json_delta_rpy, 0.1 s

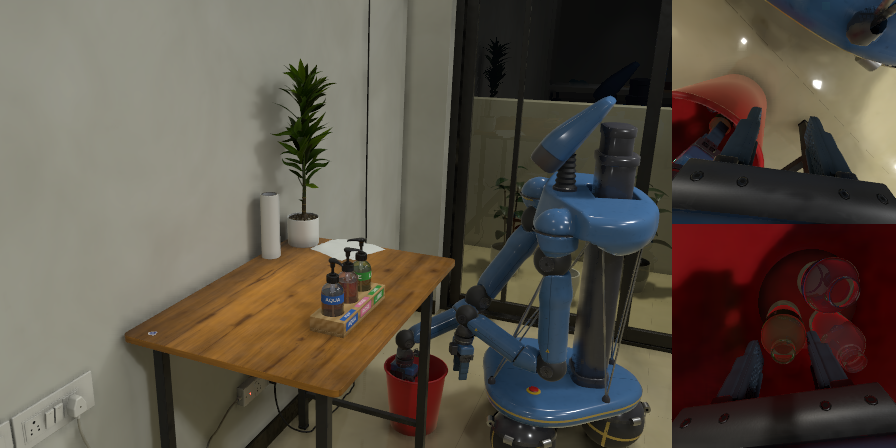R 539 1 128, 0 0 -100, -93 36 0, 50. L 335 95 290, 4 -2 -100, -32 95 -3, 50. Base. Camera 413 2251 1500, 16 -94 -30, -98 -17 1

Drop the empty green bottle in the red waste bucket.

{}
